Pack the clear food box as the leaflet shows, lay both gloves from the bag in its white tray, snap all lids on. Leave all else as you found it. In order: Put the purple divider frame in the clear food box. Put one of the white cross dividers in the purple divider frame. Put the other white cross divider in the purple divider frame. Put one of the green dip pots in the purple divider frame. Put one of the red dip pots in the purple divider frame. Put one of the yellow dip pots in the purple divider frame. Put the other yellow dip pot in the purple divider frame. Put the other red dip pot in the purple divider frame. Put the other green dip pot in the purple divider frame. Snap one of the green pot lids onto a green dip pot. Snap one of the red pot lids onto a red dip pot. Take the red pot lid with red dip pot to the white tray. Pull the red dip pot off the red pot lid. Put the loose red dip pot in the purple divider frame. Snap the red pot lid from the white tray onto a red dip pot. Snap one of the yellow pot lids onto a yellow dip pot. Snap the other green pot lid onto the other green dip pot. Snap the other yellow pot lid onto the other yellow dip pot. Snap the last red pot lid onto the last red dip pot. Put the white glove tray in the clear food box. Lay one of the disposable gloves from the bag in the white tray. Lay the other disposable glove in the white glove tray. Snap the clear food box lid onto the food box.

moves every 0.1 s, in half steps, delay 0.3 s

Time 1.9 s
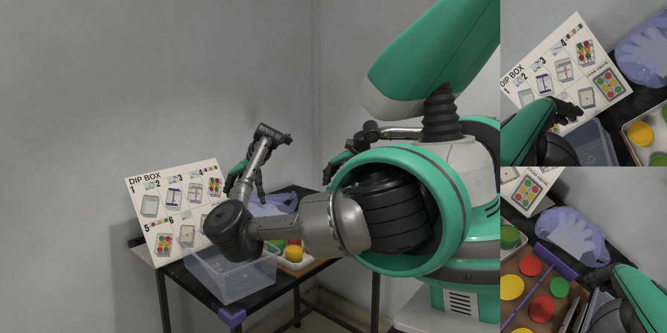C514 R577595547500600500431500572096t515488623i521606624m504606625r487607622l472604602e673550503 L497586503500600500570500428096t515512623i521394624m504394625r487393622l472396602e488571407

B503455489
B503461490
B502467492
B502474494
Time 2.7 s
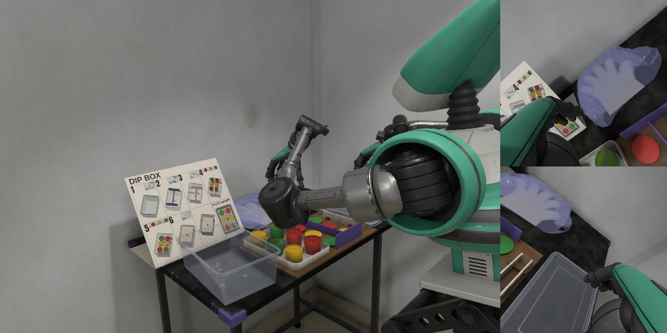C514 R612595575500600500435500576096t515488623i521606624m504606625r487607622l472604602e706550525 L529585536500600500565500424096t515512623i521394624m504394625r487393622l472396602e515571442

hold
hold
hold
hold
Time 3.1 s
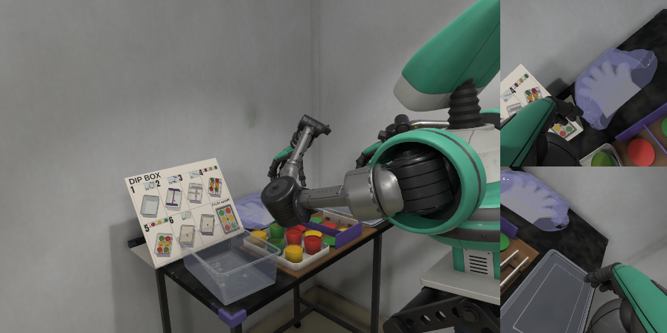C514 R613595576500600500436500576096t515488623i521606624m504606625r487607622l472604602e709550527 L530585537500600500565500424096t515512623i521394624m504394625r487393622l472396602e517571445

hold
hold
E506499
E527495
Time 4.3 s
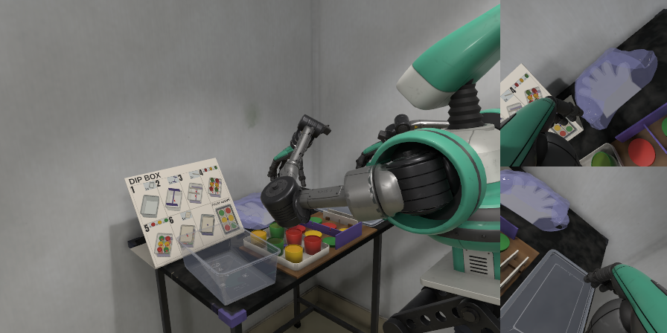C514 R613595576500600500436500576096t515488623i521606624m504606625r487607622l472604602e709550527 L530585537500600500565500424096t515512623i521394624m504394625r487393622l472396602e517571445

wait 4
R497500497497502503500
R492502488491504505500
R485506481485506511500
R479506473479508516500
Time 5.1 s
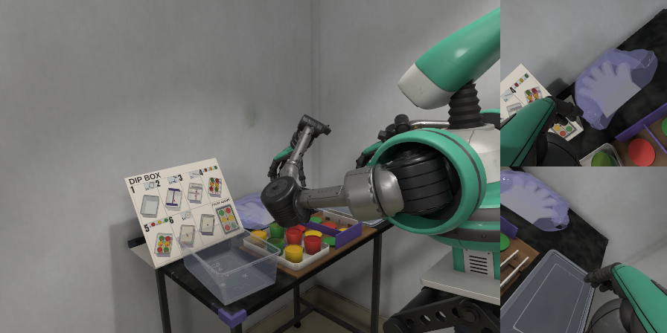C514 R613595576500600500436500576096t515488623i521606624m504606625r487607622l472604602e709550527 L530585537500600500565500424096t515512623i521394624m504394625r487393622l472396602e517571445

R474506465469512520500
R467506457462516523500
R463502453455518527500
R460498447446522530500e500516500
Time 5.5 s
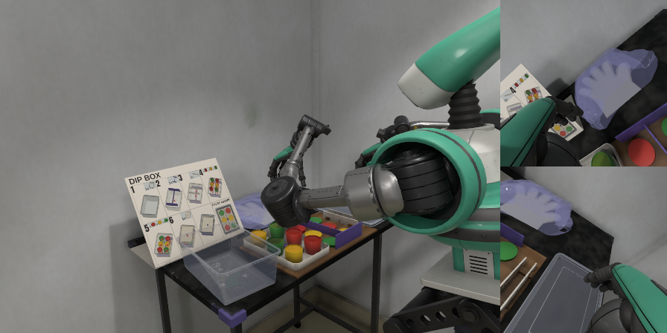C514 R609596572492599490439503579096t515488623i521606624m504606625r487607622l472604602e709551527 L530585537500600500565500424096t515512623i521394624m504394625r487393622l472396602e517571445

R458490444439528531500e496522501
R456482445429532531500e497526500
R455468449422536532500e499522499
R457464455415538531500e502526496
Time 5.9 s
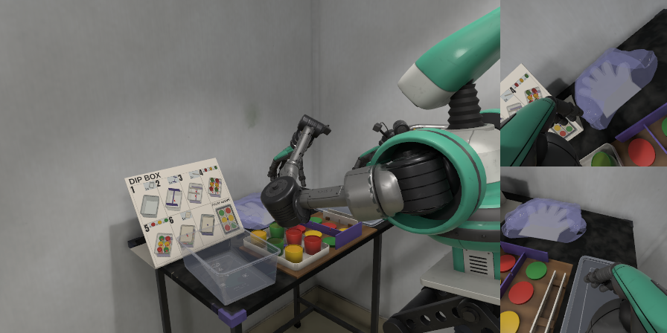C514 R601596561469587462448518583096t515488623i521606624m504606625r487607622l472604602e708553527 L530585537500600500565500424096t515512623i521394624m504394625r487393622l472396602e517571445

R462454467406540530500e500528494
R469446480399544528500e505528490
R475440496392546527500e508528488
R481438515387544526500e506530486
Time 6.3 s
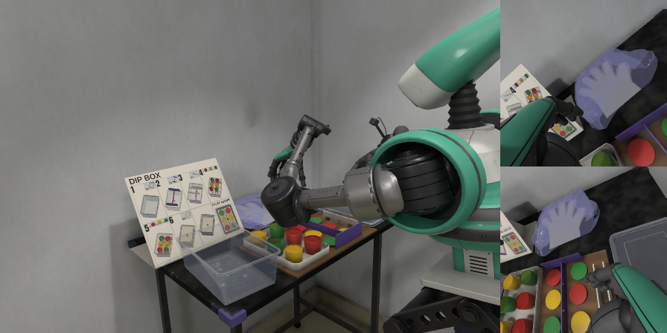C514 R589589549438545436461553575096t515488623i521606624m504606625r487607622l472604602e708559527 L530585537500600500565500424096t515512623i521394624m504394625r487393622l472396602e517571445

R488436532379544527500e509528484
R499438549377544527500e508528482
R508446566372544528500e510526481
R516452577371544530500e511522479
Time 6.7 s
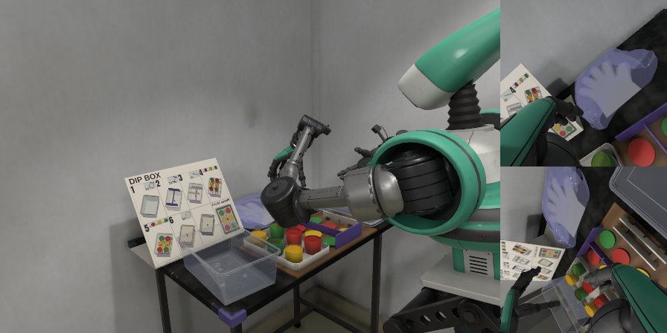C514 R583574549415480452463588529096t515488623i521606624m504606625r487607622l472604602e709564525 L530585537500600500565500424096t515512623i521394624m504394625r487393622l472396602e517571445

R522464585371544532500e510520481
R530478588369544534500e510520481
R541496584369544534500e510518481
R548510575374544533500
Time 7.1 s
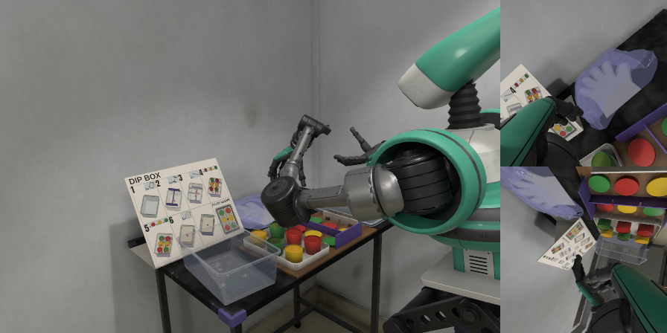C514 R585561565420445522441572464096t515488623i521606624m504606625r487607622l472604602e711569521 L530585537500600500565500424096t515512623i521394624m504394625r487393622l472396602e517571445

R555522561382546530500
R559530542392544527500
R561534523401542524500
R563534508410540519500
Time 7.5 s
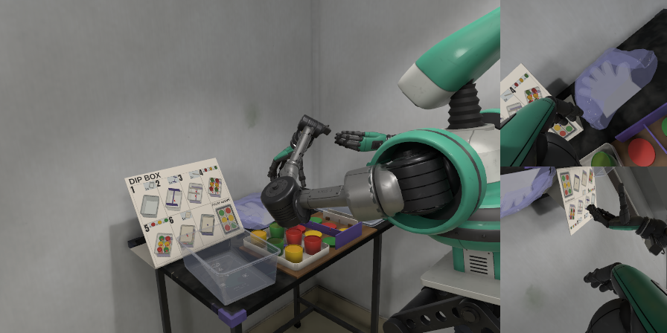C514 R595561585450481585413504450096t515488623i521606624m504606625r487607622l472604602e713572517 L530586537500600500565500424096t515512623i521394624m504394625r487393622l472396602e517571445

R564534494417540515500
R563534481423538513500
R563530471429534510500e510508481
R560526462436532506500e511502482
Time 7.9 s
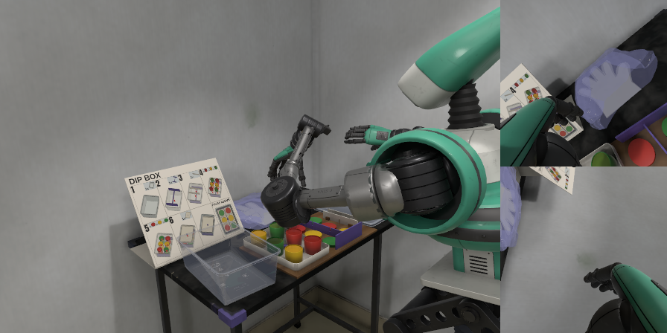C514 R609571591477542588408462494096t515488623i521606624m504606625r487607622l472604602e716574513 L530585537500600500565500424096t515512623i521394624m504394625r487393622l472396602e517571445

R555524453442530504500e507506483
R551520449448526501500e507504483
R547518447452524500500e508500485
R544514447456522496500e506500489
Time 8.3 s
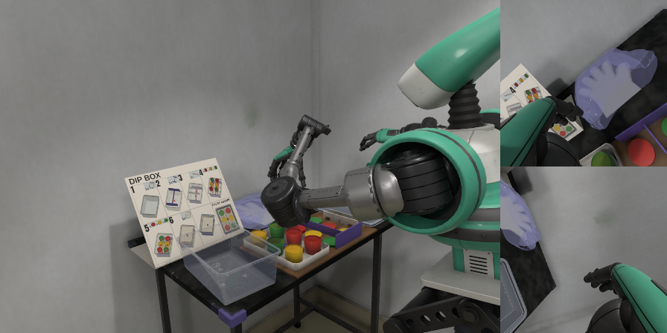C514 R623579584490581558416462539096t515488623i521606624m504606625r487607622l472604602e717577508 L530585537500600500565500424096t515512623i521394624m504394625r487393622l472396602e517571445

R540510451462518496500e505500490
R534506457468516497500e503502492
R529506461473512494500e505500493
R523502466479510495500e504496496
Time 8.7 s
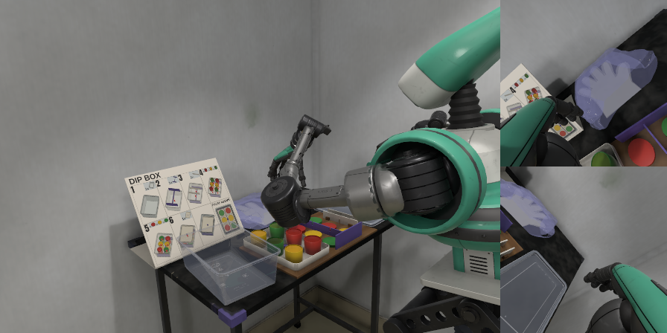C514 R632584573495595530426476563096t515488623i521606624m504606625r487607622l472604602e719578504 L530585537500600500565500424096t515512623i521394624m504394625r487393622l472396602e517571445

R519502473483508496500
R514500482489504497500
R508500491493502498500
hold
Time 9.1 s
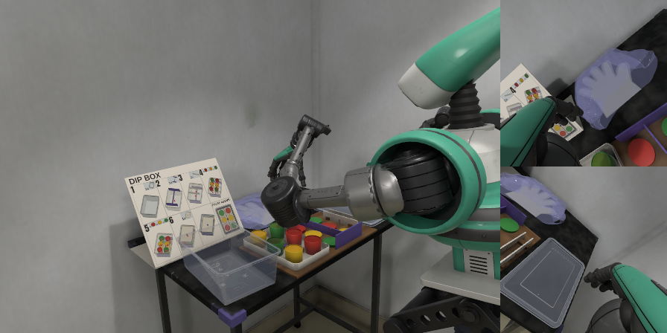C514 R640586561499600506434495575096t515488623i521606624m504606625r487607622l472604602e720579501 L530585537500600500565500424096t515512623i521394624m504394625r487393622l472396602e517571445

hold
hold
hold
Li501500500r500508501l500501501
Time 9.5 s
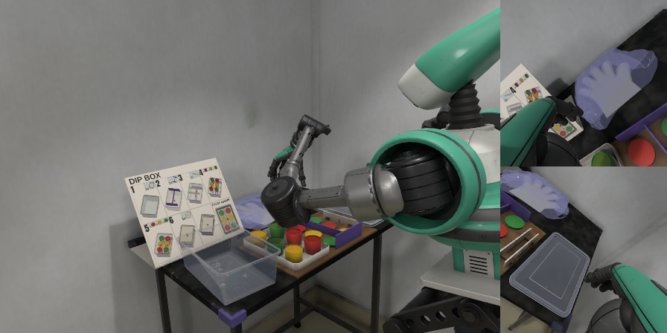C514 R641586558500600500435500576096t515488623i521606624m504606625r487607622l472604602e720579501 L530585537500600500565500424096t515512623i521394624m504394625r487393622l472396602e517571445

Li502500500m501500500r500538496l502520507
Li502500500m502500500r502562471l505552498
Lr502552450l507562471
Lr503524452l505539452
Ll502512463
Ll500499484
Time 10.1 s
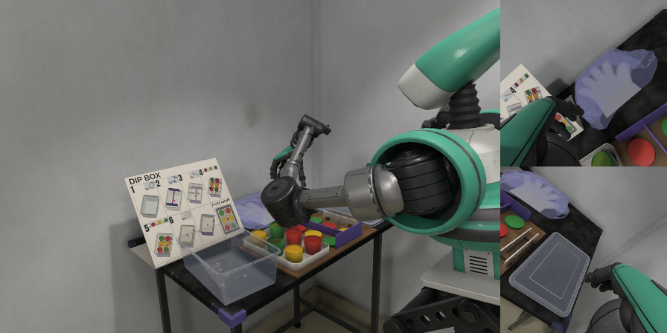C514 R641586558500600500435500576096t515488623i521606624m504606625r487607622l472604602e720579501 L530585537500600500565500424096t515512623i523395624m505394625r487436615l474422609e517571445

Lr500500498l501501497
L503502500500504500500t500495501i500509501m500506500l500499498
L507504499500512500500t500489501i500514501m500511500l500499498
L510508499500522500500t500489501i501513500m500512500
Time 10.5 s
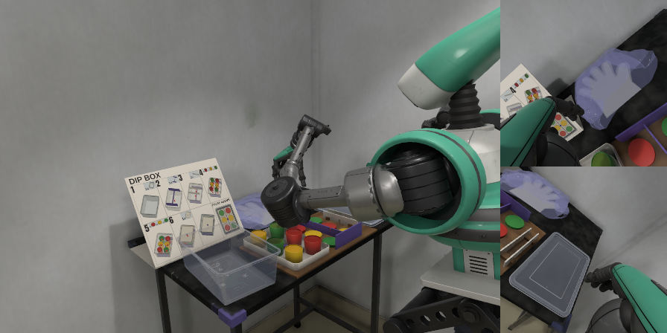C514 R641586558500600500435500576096t515488623i521606624m504606625r487607622l472604602e720579501 L530585537500600500565500424096t515512623i523394624m506394625r490460567l479462563e517571445

L516510499500530500500t500487500i501511500m500512500
L518514500500536500500t500488500i500512500m500512500
L518514500500538500500t500488500i500513500m500512500
L517514498501536499500t500488500i500512500m500512500
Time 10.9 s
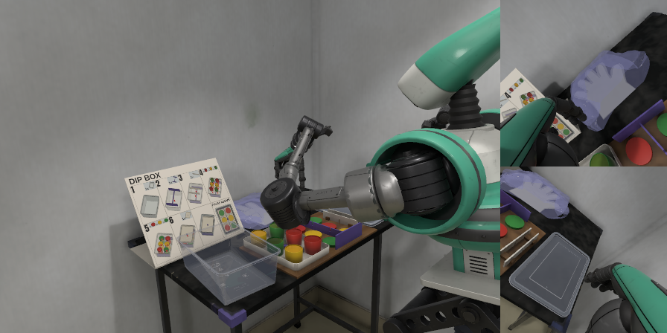C514 R641586558500600500435500576096t515488623i521606624m504606625r487607622l472604602e720579501 L531586537500600500560500420085t515504624i523406625m506402625r490460566l478461560e517572444

L518514500501536499500t500489500i500512500m500512500
L518514500500536500500t500490500i500512500m500512500
L520512498499536499500t500491500i500505500m500512500
L520514498499538499500t500490500i500505500m500505500
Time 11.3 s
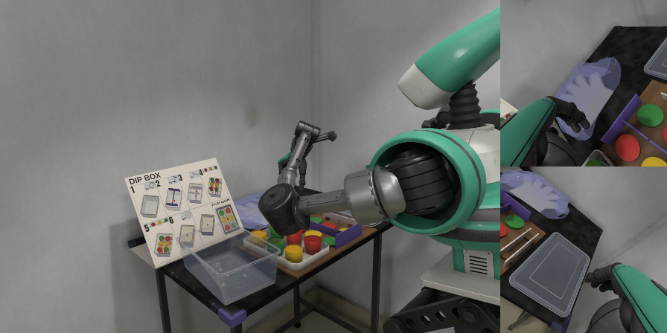C514 R641586558500600500435500576096t515488623i521606624m504606625r487607622l472604602e720579501 L535589537500600500534500406051t515488624i524423625m506419625r490460566l478461560e515575440

L518514500500538500500t500497500m500505500
L518514500501536499500t500496500i500502500
L518512500501536499500t500498499i500502499m500502499
L518512500500536500500t500491498i499504499m500504498r500500498l501500498
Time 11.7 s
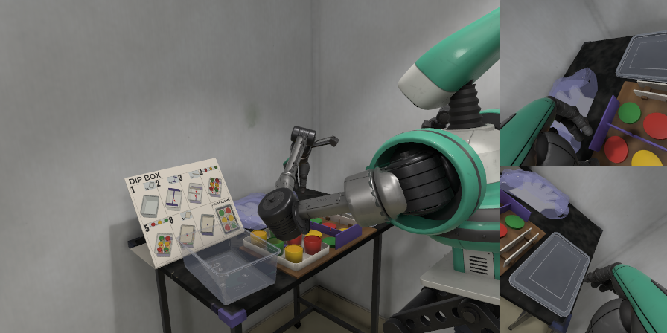C514 R641586558500600500435500576096t515488623i521606624m504606625r487607622l472604602e720579501 L539592536500600500507500400027t515475624i524434625m506433625r490460566l478461560e515577438

L518512500500536500500t500499500i500501500m500501500r500500499l501500500
L518514500499536499500t500496499i500502500m500502500r500500499l500500499e503498503
L518514500499536499500t500502501i500497501m500498501r500500501l500500501
L517512498500536500500t500502501
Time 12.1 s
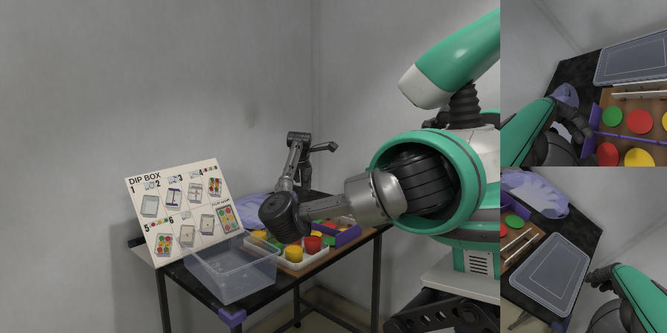C514 R641586558500600500435500576096t515488623i521606624m504606625r487607622l472604602e720579501 L543595536500600500479500402018t515470624i524437625m506437624r490460566l479461559e516578438

L517514498500536500500i500498500
L518514500500538500500
L518514500500538500500
L520518498500534500500
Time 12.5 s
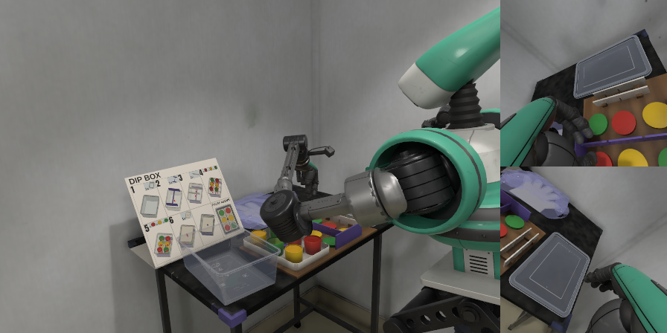C514 R641586558500600500435500576096t515488623i521606624m504606625r487607622l472604602e720579501 L547598536500600500457500410017t515469624i523437625m506437625r490460566l479461559e517578439

L526526499500530500500
L528536499499522499500
L531544499
L524538500500502500500
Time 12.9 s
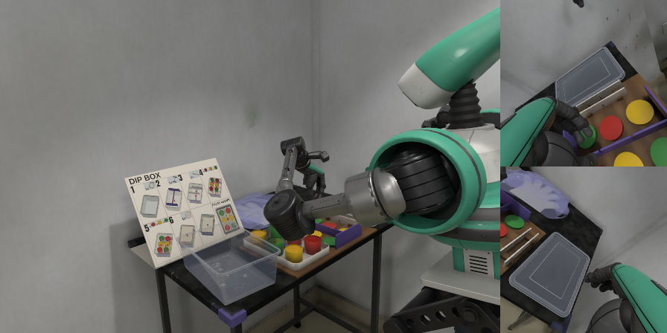C514 R641586558500600500435500576096t515488623i521606624m504606625r487607622l472604602e720579501 L551602536500600500431500427020t515471625i524436625m506436625r490460566l479461559e519579443

L511520501
hold
hold
hold
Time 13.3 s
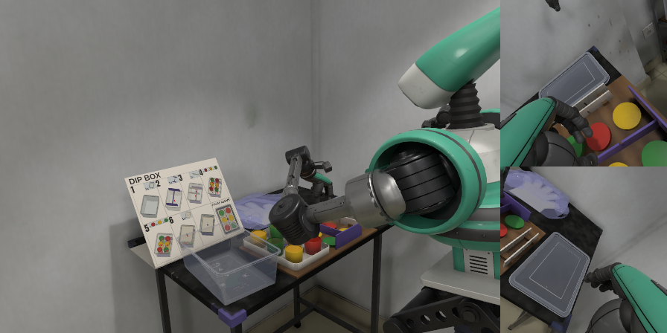C514 R641586558500600500435500576096t515488623i521606624m504606625r487607622l472604602e720579501 L557610536500600499424500435020t515471625i524436625m506436625r490460566l479461559e522582444

L496524504
L491548511501500499500
L491564511
L495564507
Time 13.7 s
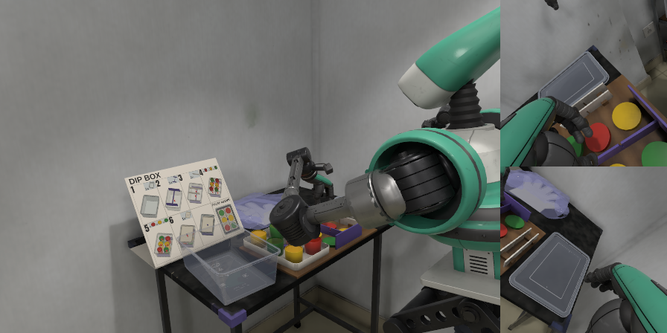C514 R641586558500600500435500576096t515488623i521606624m504606625r487607622l472604602e720579501 L557611536500600500424500435020t515471625i524436625m506436625r490460566l479461559e522583443

L497554503
L500538500
L500520500
hold
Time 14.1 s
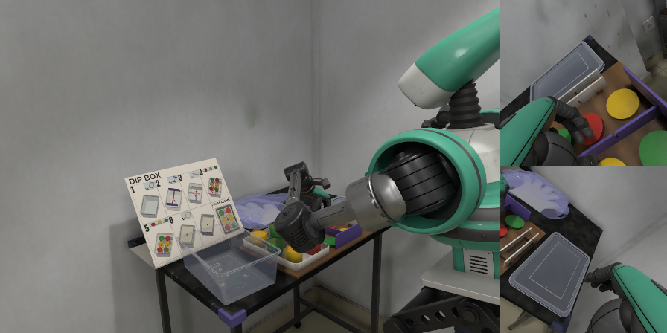C514 R641586558500600500435500576096t515488623i521606624m504606625r487607622l472604602e720579501 L556623538501600500424501435020t515471625i524436625m506436625r490460566l479461559e525587443

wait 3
Lt500496500i500502500m500503500
Lt500494500i500504500m500505500
Lt500494500i500504500
Lt500495500i500504500m500505500
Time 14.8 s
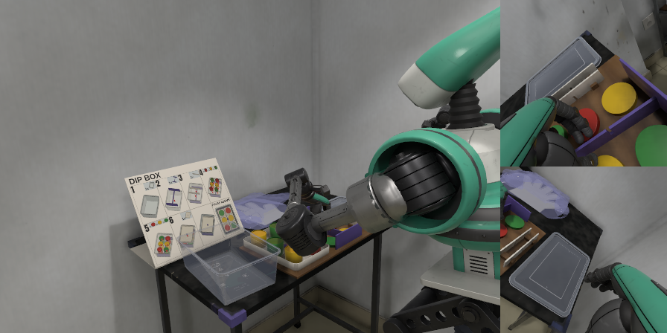C514 R641586558500600500435500576096t515488623i521606624m504606625r487607622l472604602e720579501 L556629538500600500424501434020t515471625i524436625m506436625r490460566l479461559e526589442

Lt500495500i500504500m500505500
Lt500495500i500504500m500505500
Lt500495500i500505500m500505500
Li500505500m501500500
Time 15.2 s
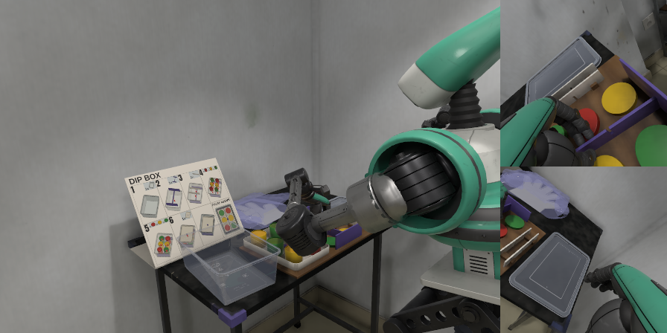C514 R641586558500600500435500576096t515488623i521606624m504606625r487607622l472604602e720579501 L556629538500600500424501434009t515464625i524440625m506441625r490460566l479461559e526589442

Lt500498499i500502500m500501499
Lt501490496i499503498m500505497r500500499l500500499
Lt502482493i498507497m499509496r500500497l500500497
Lt502477490i498510495m499512494
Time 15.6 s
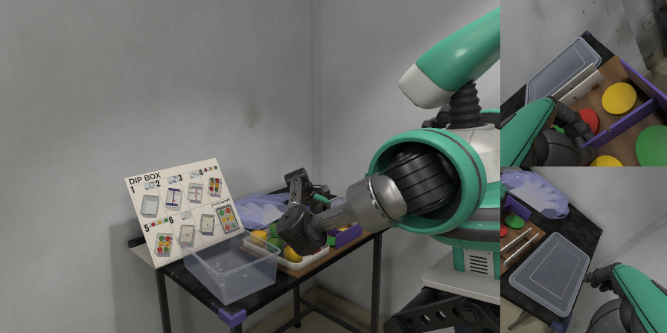C514 R641586558500600500435500576096t515488623i521606624m504606625r487607622l472604602e720579501 L556628538500600500424501434001t515461625i524445626m506445626r490460566l479461559e526589443

L501496499t502478491i498510496r500500497l501499497
L500478500r500500497
L500452500r500500497l501499498e487478506
L500426500r500500497l500500498
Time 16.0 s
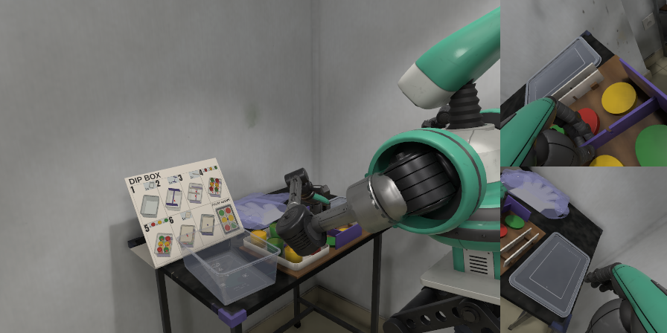C514 R641586558500600500435500576096t515488623i521606624m504606625r487607622l472604602e720579501 L556629538500600500424501434000t515459624i524445625m506445625r490460564l479461557e526589442

L497408497
L489400491r500499497l500500498
L476406482
L451438460500502500500
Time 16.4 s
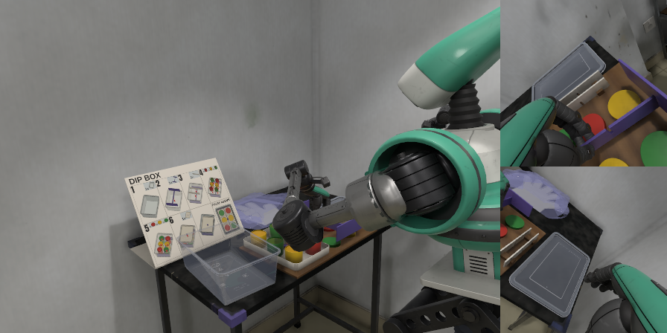C514 R641586558500600500435500576096t515488623i521606624m504606625r487607622l472604602e720579501 L556620538500600501424501435000t515459624i524445625m506446625r490460560l479460554e523585443

L428472444499504499500m499510495r499499498l500499499
L417492434499506499500
L415498431
L415500431499504501500r500498499l500499499e468494437
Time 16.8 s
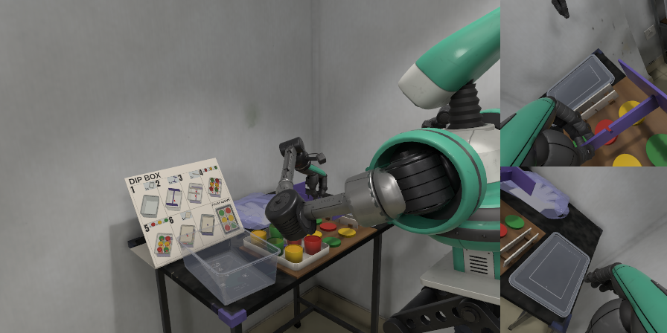C514 R642586558500600500435500576096t515488623i521606624m504606625r487607622l472604602e720579501 L550601534500600501424501435000t515459624i524445625m506446625r490459558l479460552e519579442

L416500433499504501500
L414500434499504499500
L416502433499504499500
L416500433497504500500
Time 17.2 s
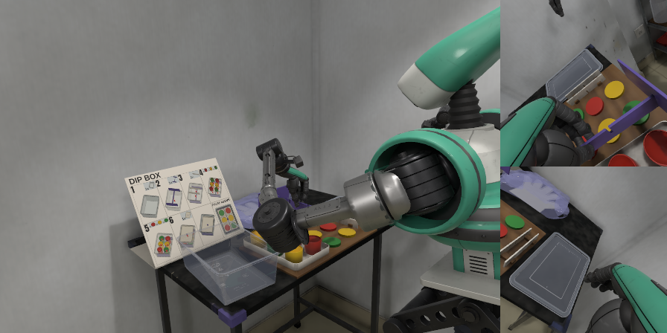C514 R641586558500600500435500576096t515488623i521606624m504606625r487607622l472604602e720579501 L532600520500600501422501437000t515459624i524445625m505445625r490458556l478458551e511579428

L416500433497504500500
L416500433500506500500
L416500433
L416498433499504501500
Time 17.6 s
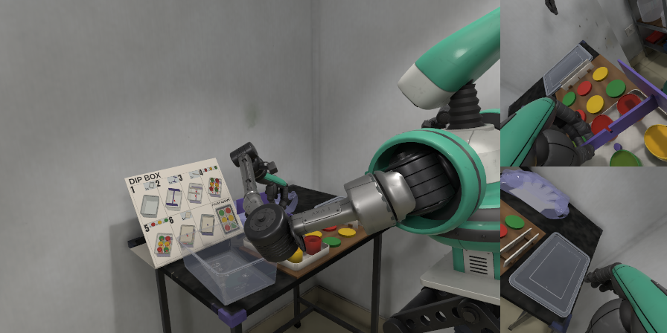C514 R641586558500600500435500576096t515488623i521606624m504606625r487607622l472604602e720579501 L513600506500600500420501440000t515459624i524445625m505445625r490457556l478458551e507578417

L417500434497504500500e492478473
L419498436500504500500
L423498440500504500500
L439498453
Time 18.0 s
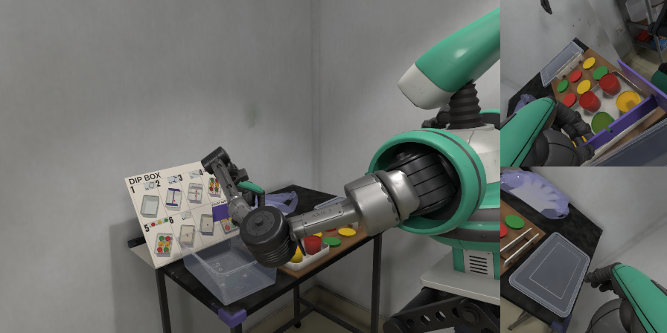C514 R641586558500600500435500576096t515488623i521606624m504606625r487607622l472604602e720579501 L495600492500600501418501442000t515459624i524445625m505445625r490457556l478458551e505575408

L461500468499502501500
L481500485
hold
hold
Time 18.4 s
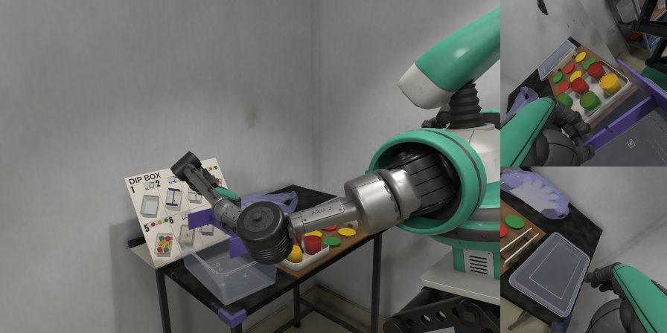C514 R641586558500600500435500576096t515488623i521606624m504606625r487607622l472604602e720579501 L479600479501600501417501444000t515459624i524445625m505445625r490457556l478458551e503572404

hold
hold
hold
L500520500500502497500i497511495
